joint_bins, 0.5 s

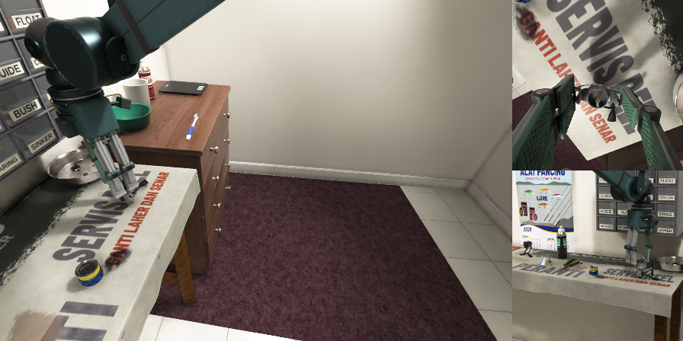R joints 1 60 120 -1 94 -78, 1097 -22 88, -7 -1 -100, 97 -22 -6, 70. Torso joints 170. Camera 608 302 495, 28 -76 -59, -92 -38 6

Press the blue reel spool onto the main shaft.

128 128 128 128 128 128 140 128
